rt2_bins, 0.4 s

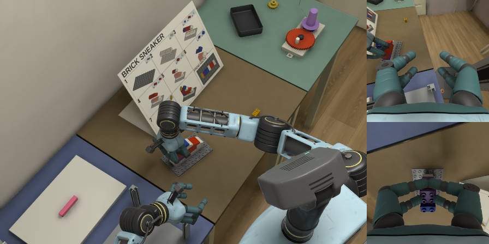R 554 -36 84, 1 1 -100, 100 2 1, 0, tips 19 -7 108, 19 7 108, -19 18 109, -19 -18 109. L 338 53 209, 0 -82 -57, -100 -1 1, 44, tips 19 30 131, 19 -30 131, -19 -31 131, -19 30 131. Base. Camera -96 421 1446, 44 -35 -83, -64 -77 -2

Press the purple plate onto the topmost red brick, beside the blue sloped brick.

0 128 128 123 128 128 128 255 128 128 128 128 128 128 128 128 128 128 128 128 128 128 128 128 128 128 154 128 128 128 128 128 128 128 128 128 128 128 128 128 128 128
